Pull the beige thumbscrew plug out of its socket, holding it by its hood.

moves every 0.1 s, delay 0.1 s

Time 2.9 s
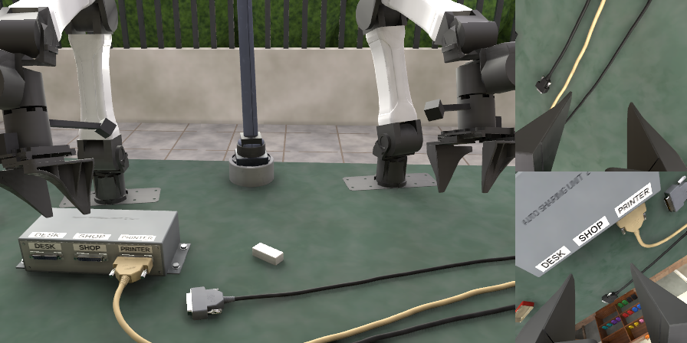C524 R427589409510593464588475461075 L578592425496593464438526574075

hold
R505494498497499501500
R513485494493498502500
R525476489485494503500
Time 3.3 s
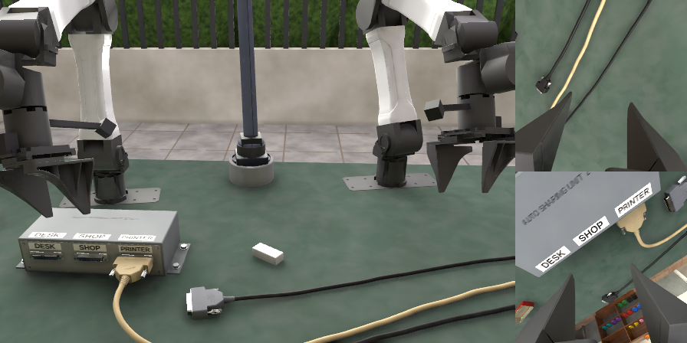C524 R427589409510593464588475461075 L578592425496593464438526574075

R539467484477490505500
R548470483477485508500
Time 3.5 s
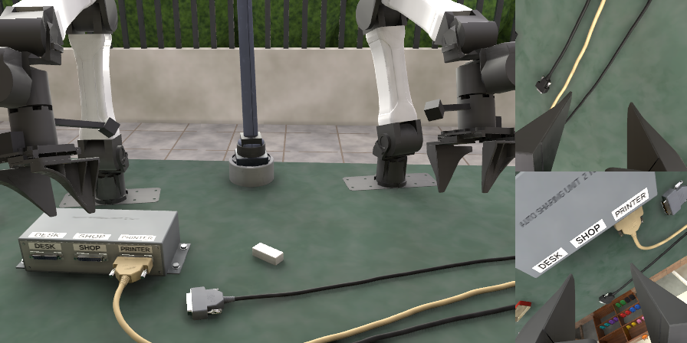C524 R430588409511592463590475464075 L578592425496593464438526574075

R551484485485480512500
R545505490499480516500
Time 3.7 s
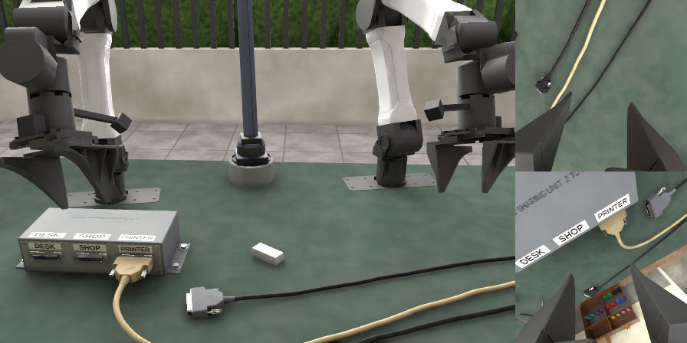C524 R437583407512588454593474475075 L578592425496593464438526574075

R535521493513483520500
R524529492519487521500
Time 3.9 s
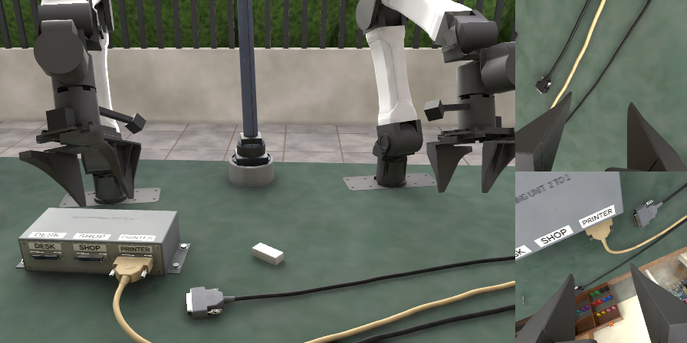C524 R445584407512588453596478485075 L578592425496593464438526574075

R515532494521491520500
R508530498518493517500
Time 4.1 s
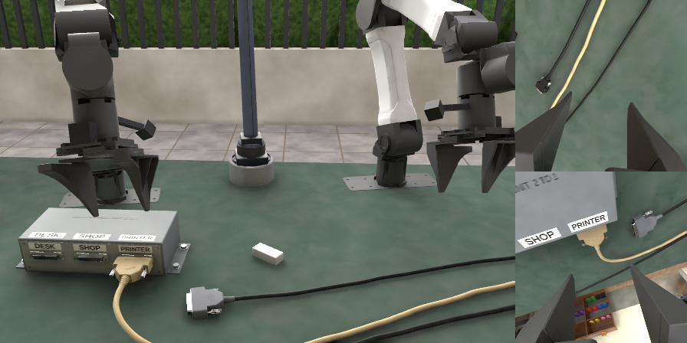C524 R450587404508591460599487490075 L578592425496593464438526574075

R504525501514495513500
R501517501
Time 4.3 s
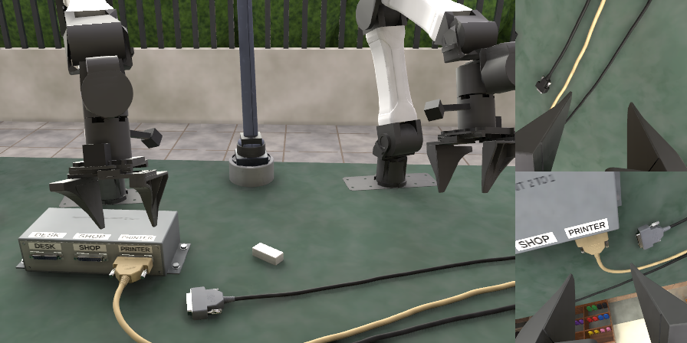C524 R451592404502595469600495492075 L578592425496593464438526574075

R500509501
hold
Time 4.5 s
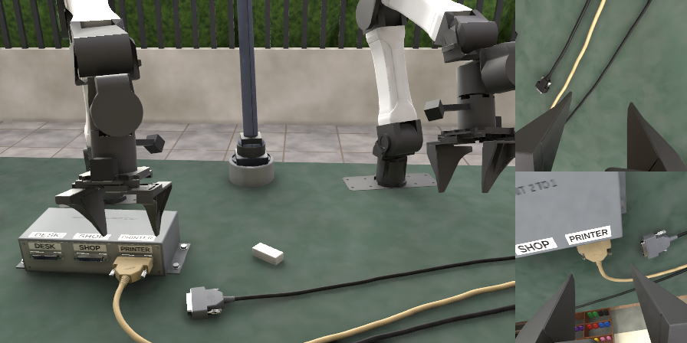C524 R451595404499596474600499493075 L578592425496593464438526574075

hold
R500501497500499502500
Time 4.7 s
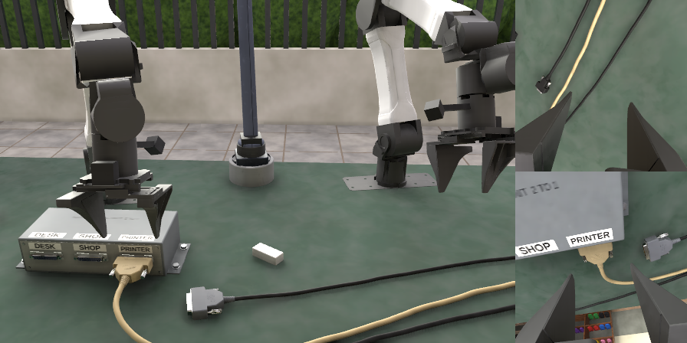C524 R451596404498597474600500493075 L578592425496593464438526574075

R497512492498502502500
R494525488497504502500
R494536489496505501500
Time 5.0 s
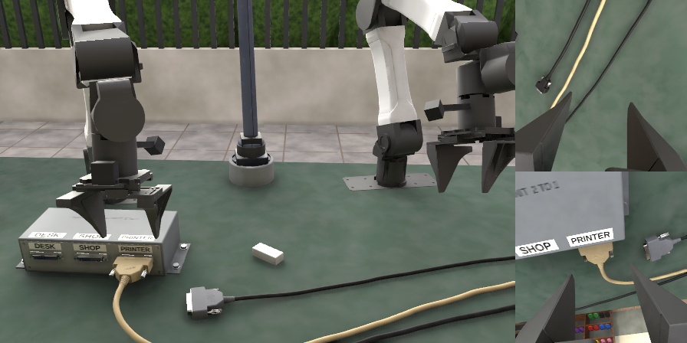C524 R451596404498597474600500493075 L578592425496593464438526574075

R494546493
R496547500500504502500
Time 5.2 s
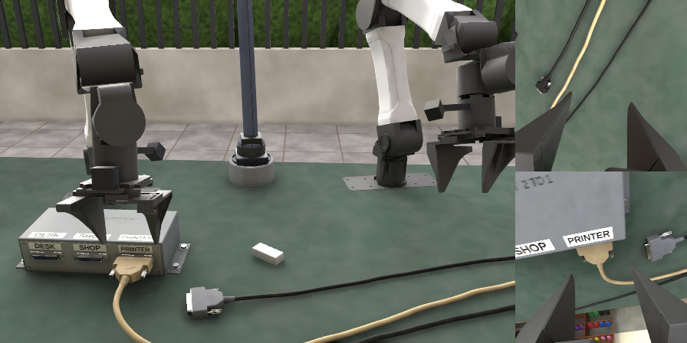C524 R451599403498596472600500491075 L578592425496593464438526574075

R497540501500503502500
R499530501500502501500
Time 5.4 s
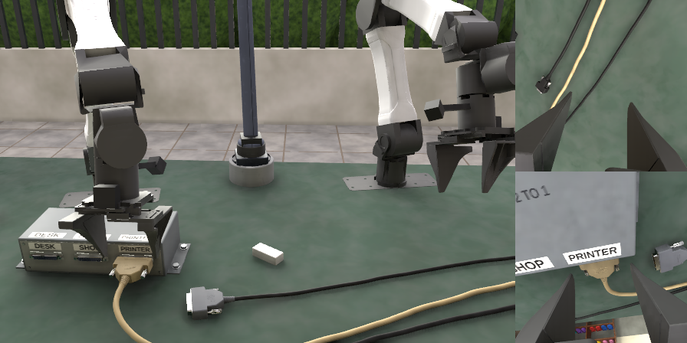C524 R450606405496597474600501490075 L578592425496593464438526574075

R500522501500501501500
hold
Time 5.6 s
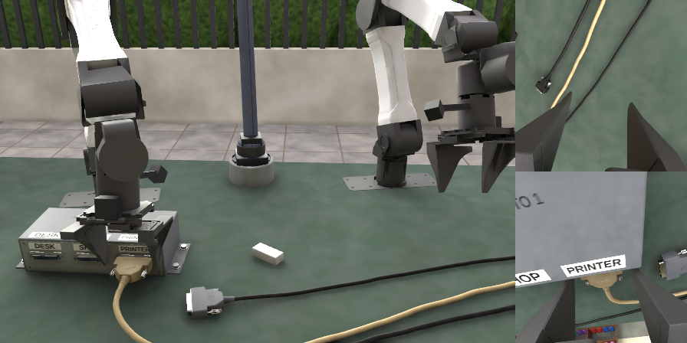C524 R450609405496597474599502490075 L578592425496593464438526574075

R499512501
hold
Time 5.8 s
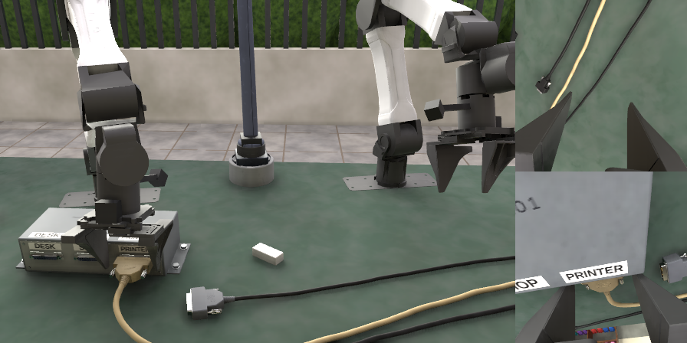C524 R450610405496597474600502490075 L578592425496593464438526574075

R499508501501501501469
R499508501
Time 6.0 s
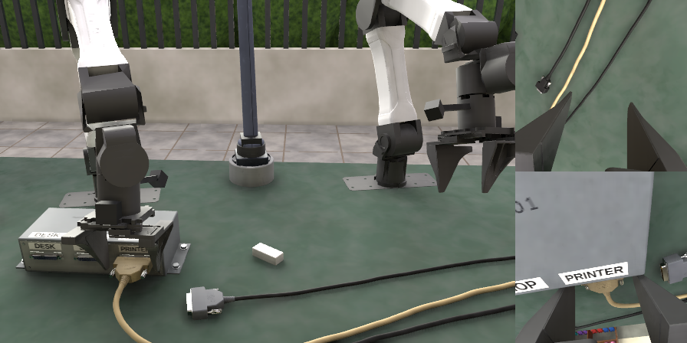C524 R450610405496596474600501490075 L578592425496593464438526574075

hold
hold
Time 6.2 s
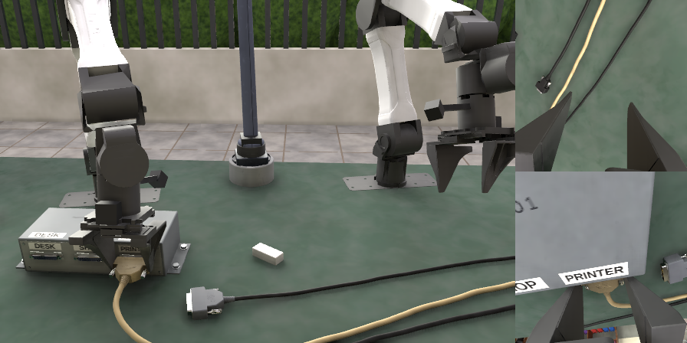C524 R450610405496596474600501490054 L578592425496593464438526574075

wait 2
R505495475489496500500
R510483451478492499500
R513473433470490498500
R516466420464488498500
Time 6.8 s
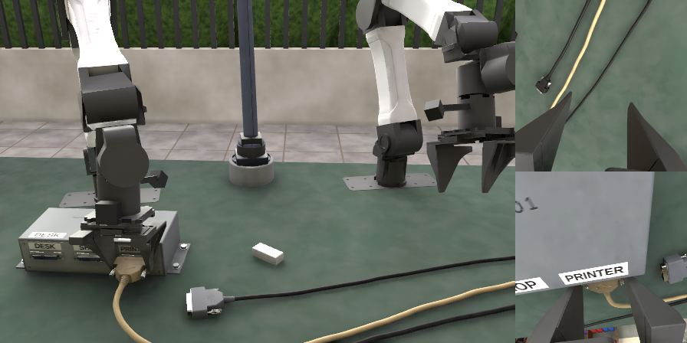C524 R450610405496596474600502490054 L578592425496593464438526574075

R516464418463489498500
R516464418463492497500
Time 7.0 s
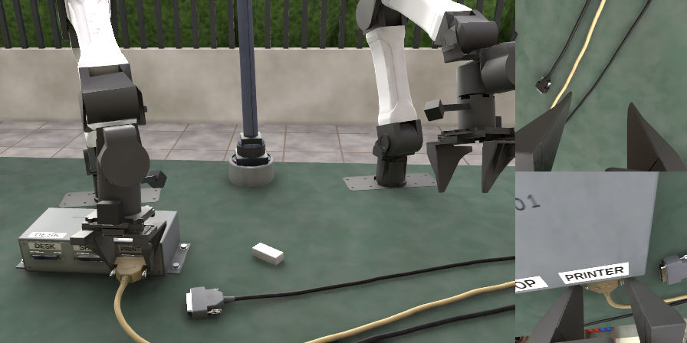C524 R450610404496596473600502494054 L578592425496593464438526574075

R512464417463505494500
R507464414462518491500
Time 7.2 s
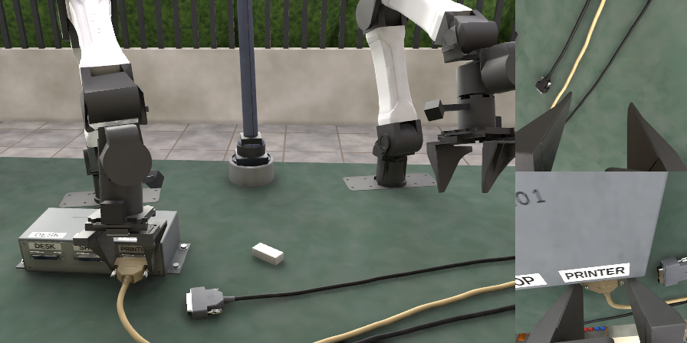C524 R450610404497596472600503498054 L578592425496593464438526574075

R504463412461527490500
R502463410461533488500
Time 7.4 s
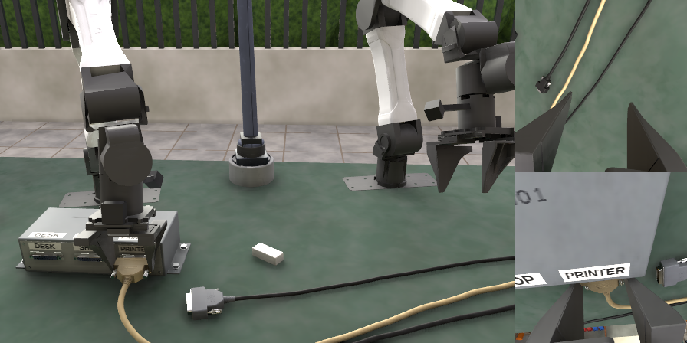C524 R450610403497596472600503498054 L578592425496593464438526574075

R502463410461532489500
R503463411461526490500
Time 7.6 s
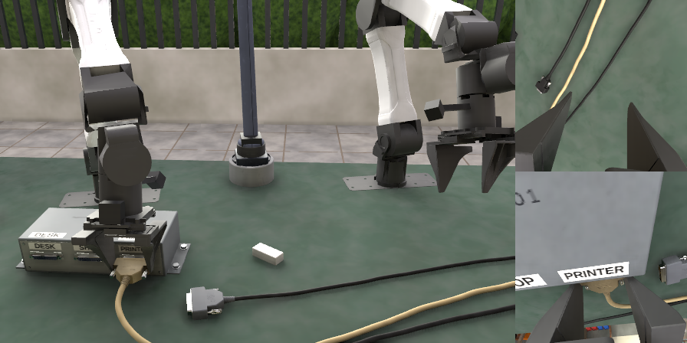C524 R449610403495596471600502491054 L578592425496593464438526574075

hold
hold
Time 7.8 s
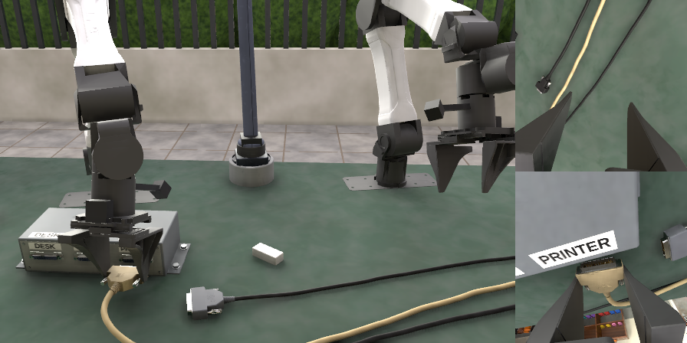C524 R450607392494590457598496478054 L578592425496593464438526574075

hold
hold
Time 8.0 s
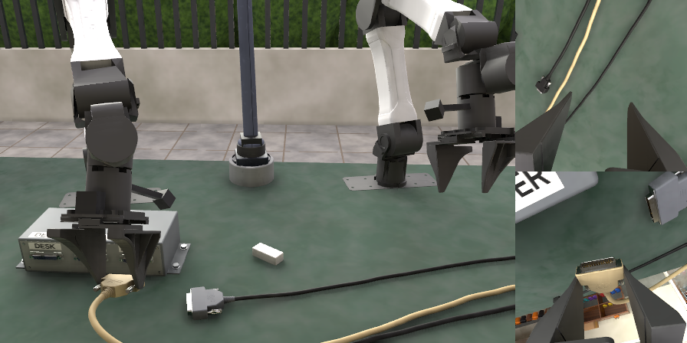C524 R451604385495585447596490474054 L578592425496593464438526574075

hold
R495507506511494502500
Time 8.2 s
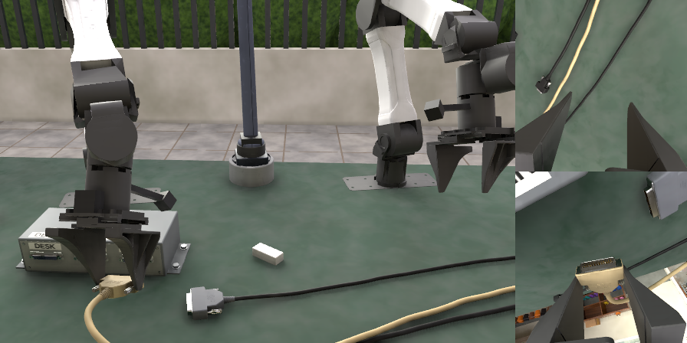C524 R451603384494584446596489473054 L578592425496593464438526574075

R493522521527484505500
R493531522534479506500
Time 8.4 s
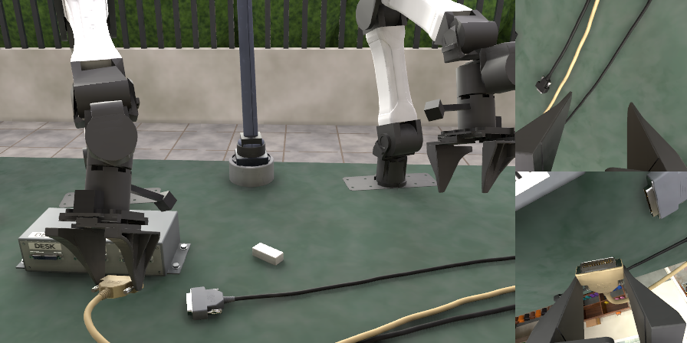C524 R451603384494584446596489473054 L578592425496593464438526574075

R493537518535478506500
R494539514527483504500
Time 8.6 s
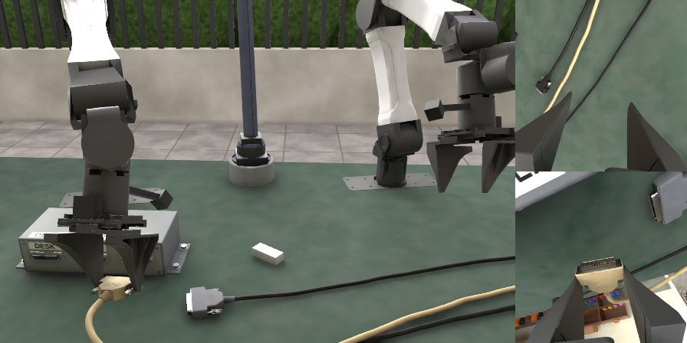C524 R450606385495589454597494478054 L578592425496593464438526574075

R495535510517489502500
R496527508
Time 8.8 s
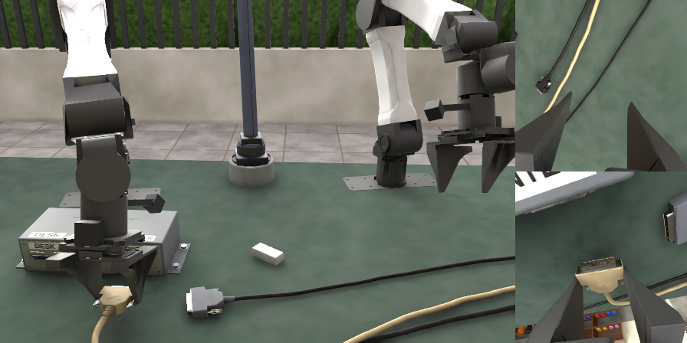C524 R449612387496594467599500485054 L578592425496593464438526574075

R498519505505497500500
R499514504
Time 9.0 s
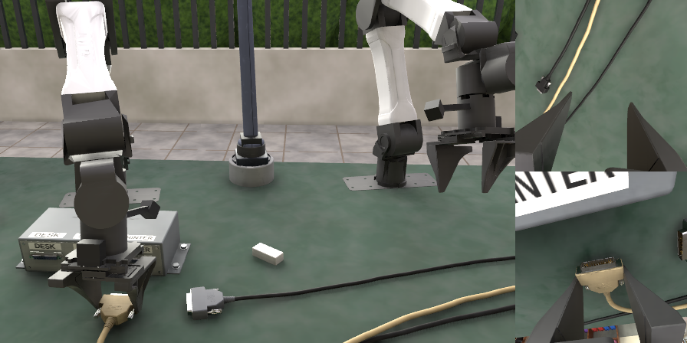C524 R448616388496596474599502489054 L578592425496593464438526574075

hold
hold
